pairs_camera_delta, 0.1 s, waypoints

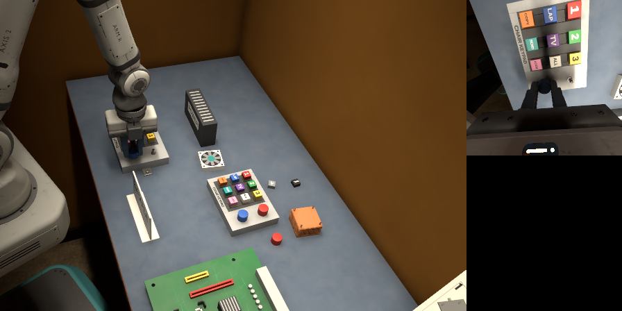R -247 -12 1137, -12 70 71, 94 -15 31, 23. Camera 880, 12 -69 -71

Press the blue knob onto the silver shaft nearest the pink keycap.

position x=-1 y=+0 z=-1 rotation rx=+0.1 ry=-0.2 rz=-0.2 grip=-23
